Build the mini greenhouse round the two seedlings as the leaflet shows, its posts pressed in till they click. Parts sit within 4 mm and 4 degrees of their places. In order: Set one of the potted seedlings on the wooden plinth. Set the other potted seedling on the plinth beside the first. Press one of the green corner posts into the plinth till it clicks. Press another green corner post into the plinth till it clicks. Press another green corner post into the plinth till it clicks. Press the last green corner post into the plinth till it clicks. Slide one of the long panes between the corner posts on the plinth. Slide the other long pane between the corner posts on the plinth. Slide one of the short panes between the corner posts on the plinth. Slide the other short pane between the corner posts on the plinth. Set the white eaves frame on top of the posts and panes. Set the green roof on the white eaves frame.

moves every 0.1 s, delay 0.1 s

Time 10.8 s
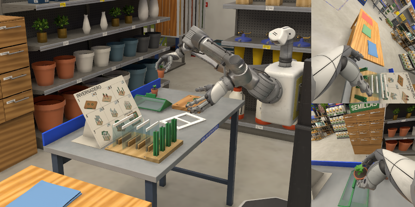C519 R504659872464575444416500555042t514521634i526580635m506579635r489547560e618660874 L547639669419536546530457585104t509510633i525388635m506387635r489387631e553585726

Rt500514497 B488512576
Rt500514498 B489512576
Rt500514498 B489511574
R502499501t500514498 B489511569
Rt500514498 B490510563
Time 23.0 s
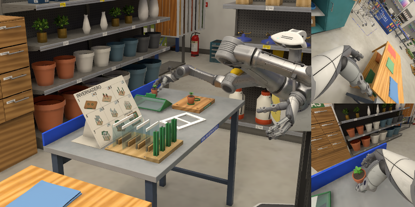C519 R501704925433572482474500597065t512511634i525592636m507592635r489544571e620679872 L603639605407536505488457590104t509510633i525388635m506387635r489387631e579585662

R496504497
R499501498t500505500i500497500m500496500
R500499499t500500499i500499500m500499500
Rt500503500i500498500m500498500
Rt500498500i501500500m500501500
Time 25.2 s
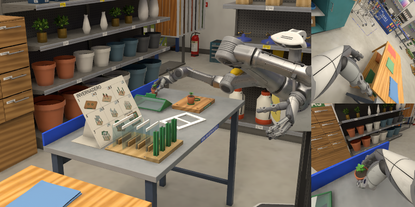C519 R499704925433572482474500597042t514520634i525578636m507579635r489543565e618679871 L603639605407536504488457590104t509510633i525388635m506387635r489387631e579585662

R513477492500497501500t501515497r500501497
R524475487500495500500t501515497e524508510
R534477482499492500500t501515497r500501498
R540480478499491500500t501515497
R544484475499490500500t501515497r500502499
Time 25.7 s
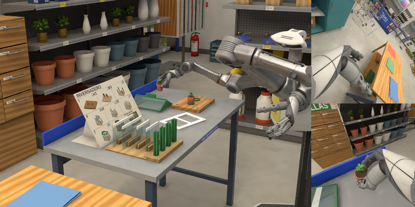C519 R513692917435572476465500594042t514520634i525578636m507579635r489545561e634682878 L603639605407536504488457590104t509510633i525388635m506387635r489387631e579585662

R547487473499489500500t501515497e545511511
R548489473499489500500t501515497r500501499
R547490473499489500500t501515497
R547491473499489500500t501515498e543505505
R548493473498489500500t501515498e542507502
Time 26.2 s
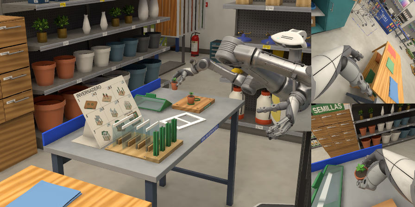C519 R538687902441572464448500586042t514520634i525578636m507579635r489546560e660686883 L603639605407536504488457590104t509510633i525388635m506387635r489387631e579585663

R548496473498489499500t501515498e541507499
R547498473499489499500t501515497e540508496
R545504474499490500500t501515497
R541510477499490500500t501515497
R532513482499492500500t501515497
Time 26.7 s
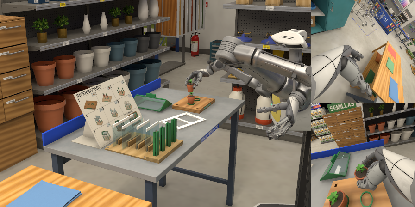C519 R562689888448572453434501575042t514520634i525578636m507579635r489546560e683691880 L603639605407536504488457590104t509510633i525388635m506387635r489387631e579585663

R522514488499494500500t501515497
R513512493499496500500t501515497
R506508496t501515497
R503503498500499499500t500515497
Rt500515497
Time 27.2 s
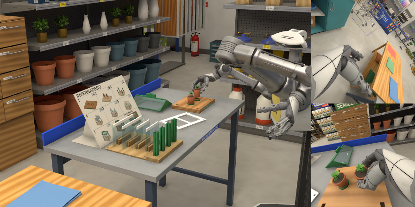C519 R569694885451571449430502571042t514520634i525578636m507579635r489546560e689695877 L603639605407536504488457590104t509510633i525388635m506387635r489387631e579585663

Rt500515498
Rt500515498
Rt500515497
Rt500515497
Rt500515497
R500499499501500501500t500515497
R500501498t500515497
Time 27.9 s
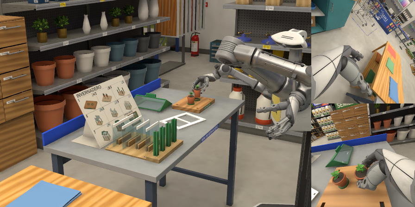C519 R569695885452571449429503571042t514520634i525578636m507579635r489546560e689694877 L603639605407536505488457590104t509510633i525388635m506387635r489387631e579585663

R500504497502500501500t500515497
R500505497502500501500t500515497
R500507498502500501500t500515497e499509495
R500507499501500501500t500515497
R500505499t500515497
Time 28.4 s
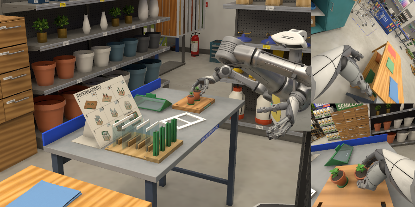C519 R568698884451572451429499571042t514520634i525578636m507579635r489546560e689697875 L603639605407536504488457590104t509510633i525388635m506387635r489387631e579585663

R501504499t500515497
Rt500515498
Rt500515498
Rt500515497
Rt500515497
Rt500515497
Rt500515497
Rt500511499i500494499m500494499
Rt500504500i500498500m500498500
Rt500499500i500501500m500501500
hold
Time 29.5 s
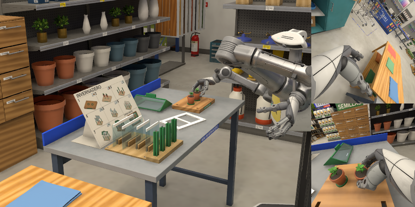C519 R568700884450572451429499571044t513519634i526579636m507580636r489546560e689699874 L603639605407536505488457590104t509510633i525388635m506387635r489387631e579585663

Ri500501500
Rt500499500i500501500m500501500
Rt500497500i499503500m500503500
Rt499493500i500508500m500507500r500499503
Rt499495500m500507500r500498506
Rt500498500r500498508
Rr500499506
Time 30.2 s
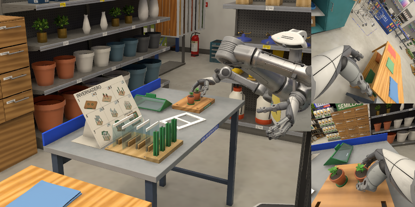C519 R568700884450572451429499571059t512513634i526588636m507588636r489544566e689699874 L603639605407536505488457590104t509510633i525388635m506387635r489387631e579585663

Rr500499505
Rt500499500i500501500m500501500
R503497501i500502500
R505493503
R507485506
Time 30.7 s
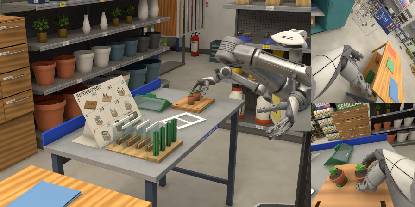C519 R569699884450572451429499571060t512512634i526589636m507589636r489543571e690698874 L603639605407536505488457590104t509510633i525388635m506387635r489387631e579585663

R509476508
R509466506
R507457504
R504450502e492474515
R502447500e489473515
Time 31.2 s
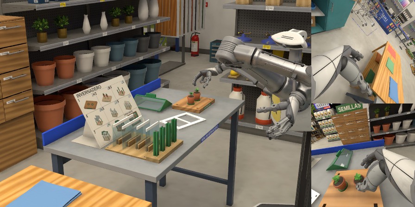C519 R572683888450572451429499571061t512512634i526590636m507589636r489543571e691690879 L603639605407536504488457590104t509510633i525388635m506387635r489387631e579585663

R501451499
R501458499
R501470499
R501482499
R501491499
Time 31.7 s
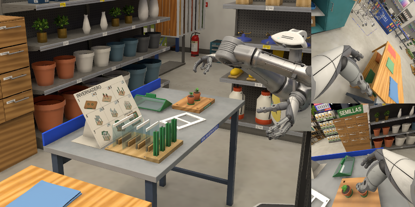C519 R573661888451572451429499571061t512512634i526590636m507589636r489543571e686677886 L603639605407536505488457590104t509510633i525388635m506387635r489387631e579585663

R501496499
R501498499
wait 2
Rt500499500i499501500
Rt499495501i498507501m499488495
Rt498487501i495515501m498471480
Rt497482500i493518499m499464461
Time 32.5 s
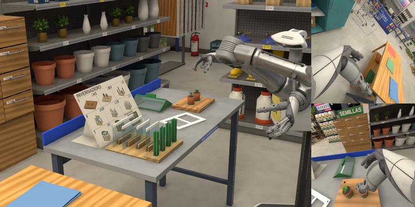C519 R573660888450572451429499571062t512510634i525592636m507586634r489543571e686675886 L603639605407536505488457590104t509510633i525388635m506387635r489387631e579585663

Rt498484498i493513497m501474458
Rm501488471
hold
Rm500499493
hold
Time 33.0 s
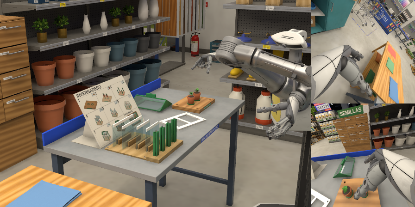C519 R573660888450572451429499571072t509490633i517610635m506547585r489543571e686675886 L603639605407536505488457590104t509510633i525388635m506387635r489387631e579585663

B499504496
B497515484
B494531469
B491544457
B490551450
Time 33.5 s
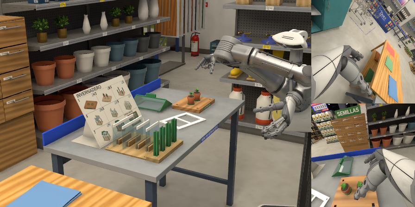C519 R581661888448572453433499574072t509490633i517610635m506547581r489543571e694675879 L597638604407536509492458590104t509510633i525388635m506387635r489387631e576585661

B491550450
B492543457
B494530469
B497515484
hold
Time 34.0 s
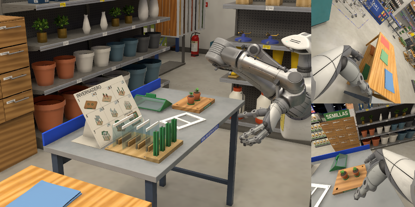C519 R608660876441572463446499584072t509490633i517610635m506547581r489543571e719675852 L578640593410536524507457590104t509510633i525388635m506387635r489387631e567585656

hold
hold
hold
hold
hold
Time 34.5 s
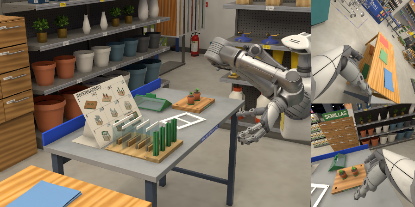C519 R610660877441572463446499584072t509490633i516610635m506547581r489543571e720675850 L578639594410536525508457590104t509510633i525388635m506387635r489387631e567585656

hold
hold
hold
hold
R501501498 L501503498
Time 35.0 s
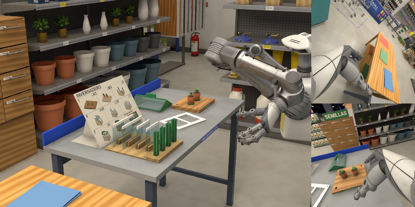C519 R610660877441572463446499584072t509490633i516610635m506547581r489543571e720675850 L578639594410536525508457590104t509510633i525388635m506387635r489387631e567585656

R501507499e499508500 L501508498e499509502
R501513499e499515501 L501514499e500516503
R500519499e499520501 L500520499e500521503
R500523499e500523499 L500525499e499523500
R501525498e500524499 L501526498e498524498
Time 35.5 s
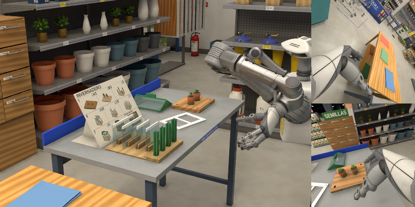C519 R610666877441572463446499584072t509490633i516610635m506547581r489543571e720681850 L578645594410536525508457590104t509510633i525388635m506387635r489387631e567591655

R501521498e500522500 L501523498e499522500
R501519499e499520500 L501521499e500521502
R501519500e499520501 L501520500e499521502
R501519499e500520500 L501520499e499521502
R500519499e500520501 L501520498e500521502
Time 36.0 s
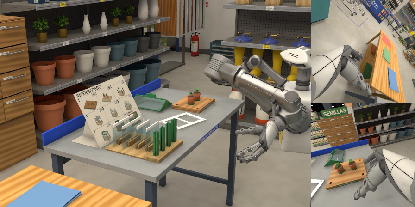C519 R610680877441572463446499584072t509490633i516610635m506547581r489543571e720696850 L578659594410536525508457590104t509510633i525388635m506387635r489387631e567605654

R500520499e499521501 L501521498e500522502
R501520499e499521500 L501521499e499523502
R501519498e500521500 L500521499e499522502
R501519498e499520500 L500520499e500521502
R501518499e499519501 L501519499e500520502
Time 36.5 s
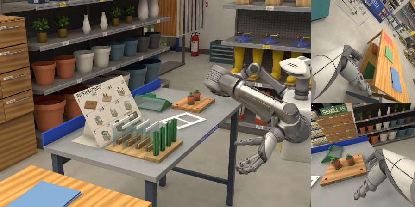C519 R610692877441572463446499584072t509490633i516610635m506547581r489543571e720707850 L578671594410536525508457590104t509510633i525388635m506387635r489387631e567616654

R500515499e499517501 L501517499e500520504
R500510499e498514503 L501512499e501518506
R501505499 L501506499e501510505
hold
hold
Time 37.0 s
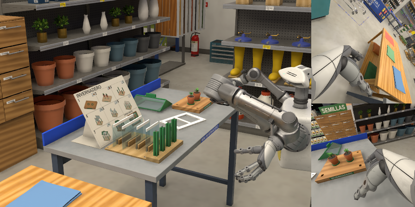C519 R610698877441572463446499584072t509490633i516610635m506547581r489543571e720713851 L578677594410536525508458590104t509510633i525388635m506387635r489387631e567623656

hold
hold
R498498494t501504501i500499500
R494496488500499500500t501507501i500496500
R489493477500498500500t502510501i500494500
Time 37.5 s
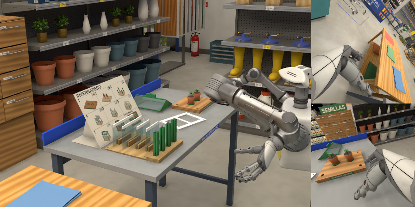C519 R609698876441572463446499584071t509491633i517609635m506547581r489543571e720713851 L578677594410536525508457590104t509510633i525388635m506387635r489387631e567623656

R483491467500497500500t502510500i500494499
R479489460501497500500t502510500i500494499
R477488456501496499500t502510500i500494499
R476487454500496499500t502510500i500492500
R475487453500496500500t502511500i500490500
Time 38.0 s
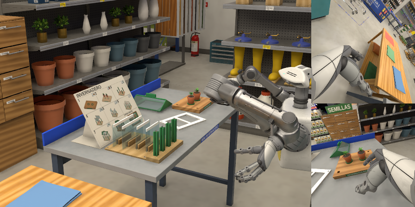C519 R600693859444573461442499581049t511507634i517597636m506547581r489543571e715706854 L578677594410536525508457590104t509510633i525388635m506387635r489387631e567623656

R475487452500496500500t502510500i500490500e476476511
R476487452500496500500t502509500i500490500e473471510
R475487452500495500500t501508500i499490500
R475487452500495500500t500499500i500497500m500500499
R475487453500496500500t500505499i501492499m500500497r500501498e465467506 Le499501502
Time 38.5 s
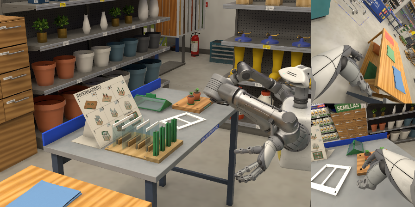C519 R584687831448574457435499576024t514523634i516580636m506547581r489543571e699686861 L578677594410536525508457590104t509510633i525388635m506387635r489387631e567623656

R476488453500496500500t500498500i500497500m500501500r500500501e456479504
R476488452499496500500t500502500m500500501r500500501e445493502
R475488452499496501500t500503500i500497500m500500501r500500501e437502499
R474488452500495500500t500500501i500499500m500500501e433504496
R475488452500495500500t500501500e433504491
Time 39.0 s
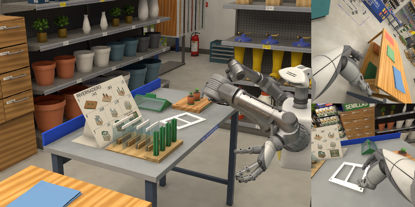C519 R570681805452574453430500572020t514525634i517575636m507547580r489543571e669681861 L578677594410536525508457590104t509510633i525388635m506387635r489387631e567623656

R475489452500496500500i499501500
R475489452500496500500
R475489452500496500500
R476490453500496500500
R476491453500496500500
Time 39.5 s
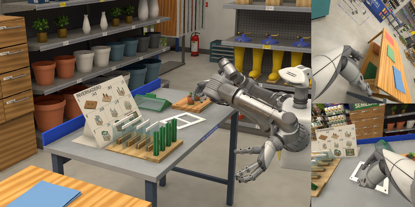C519 R558676782456575450425500567020t514525634i516576636m507547580r489544571e642679854 L578677594410536525508457590104t509510633i525388635m506387635r489387631e567623656

R476491453500496500500
R475492453500496500500e454494466
R475492453500496500500e457495464
R475493453500496501500e461496463
R476495453500497501500
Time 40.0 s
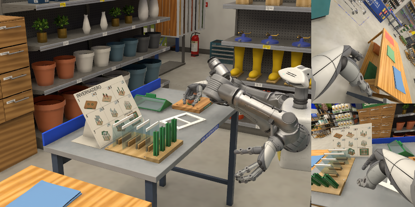C519 R543672756461575447420501561020t514525634i516576636m507547580r489544571e616675837 L578677594410536525508457590104t509510633i525388635m506387635r489387631e567623656

R476500455500497500500
R477504458500497500500 L501499500
R482508466499497501500 L501499500
R487509475499498501500
R492507486
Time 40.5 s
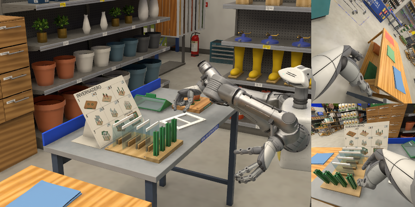C519 R531673732465576445417501555020t514525634i516576636m507547580r489544571e600673818 L577677593410536525508457590104t509510633i525388635m506387635r489387631e567623655

R496504493
hold
hold
R501500501
hold
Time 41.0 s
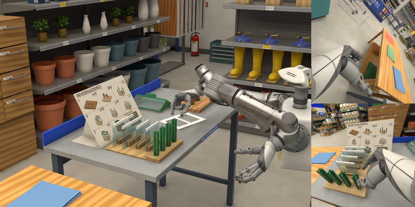C519 R528676728465576445416501555020t514525634i516576636m507547580r489544571e598674815 L578677593410536525508457590104t509510633i525388635m506387635r489387631e567623655

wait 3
R502499501
R502499502
R502499502
R502499502
hold
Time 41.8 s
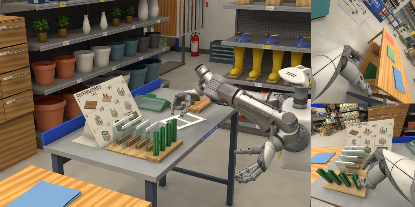C519 R528676728465576445416501555020t514525634i516576636m507547580r489544571e598674815 L578677593410536525508457590104t509510633i525388635m506387635r489387631e567623655

hold
R500502499
R498506496500499500500
R496511492e494511492
R494514490t500501500i500498500
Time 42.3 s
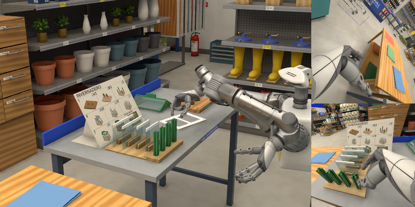C519 R527678727465576445416501554020t514525634i516576636m507547580r489544571e597676813 L578677593410536525508457590104t509510633i525388635m506387635r489387631e567622655

R494515489
R495514490t500510498i501489498m500500499r500500499
R497509494t500501500i500498500m500500499r500500501
R499505497t500501500i500498500m500500501r500500501
R500502499t501512497i502487496m500500498r500500499
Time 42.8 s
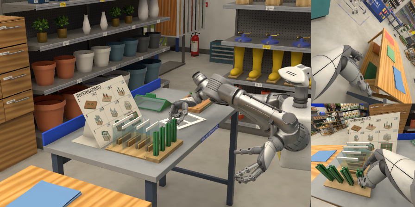C519 R524685722465576445416501554011t515531633i517570635m507547580r489544571e595679810 L578677593410536525508457590104t509510633i525388635m506387635r489387631e567622655

Rt500499501i500501500m500500501r500500499
R501499500t499497501r500499500
Rt500501500i499500500m500500501r500500501
Rt501519494i502482494m500500497r500500498
Rt503533488i505469487r500500497
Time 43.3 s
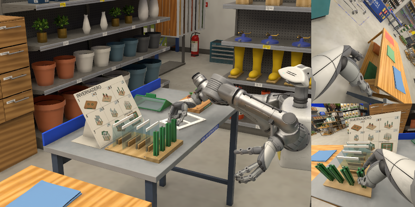C519 R524686722465576445416501554012t515530634i517570635m507547581r489543571e595680810 L578677593410536525508457590104t509510633i525388635m506387635r489387631e567622655

Rt499502500i500500501m500500501r500500501
Rt501515496i502487496m500500499r500501500
Rt502528489i504473488m500500497r500501497
R501498501t504533485i506468484r500500497
R501496501t504534485i506466483m500500497r500500497
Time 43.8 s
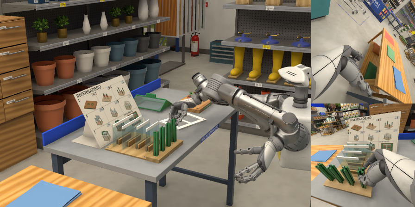C519 R524686722465576445416501554004t516536633i518566634m507547577r489544569e595680810 L578677593410536525508457590104t509510633i525388635m506387635r489387631e567622655

R501494501t504534485m500500497r500500497
R502488501t504534484m500500497
R502481504t504534484m500500497r500501497
R502475513t504534484m500500497r500501497
R503473523t504534484m500500497r500501497
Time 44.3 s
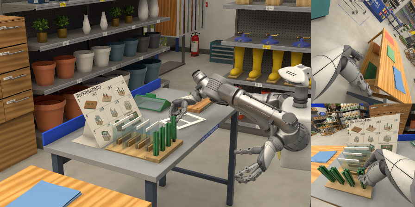C519 R524681722465576445416501554003t516537633i517565634m507547572r489544564e595677810 L578677593410536525508457590104t509510633i525388635m506387635r489387631e567622655

R504475536t504534484m500500497r500501498e513494522
R505480545t504534484m500501498e516499526
R505485550t504534484r500501499
R505489553t504534484m500501499
R505492554t504534484
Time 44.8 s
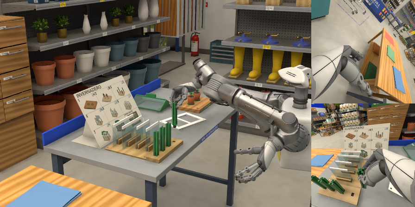C519 R525669742465576445416501554004t516537633i517565634m507548568r489546561e603673822 L578677593410536525508457590104t509510633i525388635m506387635r489387631e567622655

R505494555t504534484
R505495555t504534484e527508528
R505495555t504534484e526509525
R505496555t503534484e526507523
R505497555t503534484e526507521
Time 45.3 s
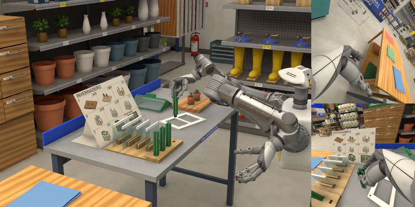C519 R528666775465575444416501554004t516537633i517565634m507549568r489546560e621676841 L578677594410536525508457590104t509510633i525388635m506387635r489387631e567622655

R505499555t503534484
R505499555t503534484
R505499555t503534484
R505500554t503534484
R505500554t503534484
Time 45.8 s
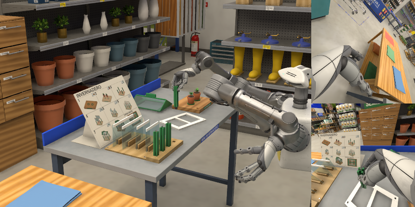C519 R530666802465575444416501554004t516537633i517565634m507549568r489546560e632679849 L578677594410536525508457590104t509510633i525388635m506387635r489387631e567623655

R505501554t503534484
R505502554t503534484e513506506
R505503554t503534484e511507505
R504505554501501500500t503534484e509504504
R504507553t503534484e507502503
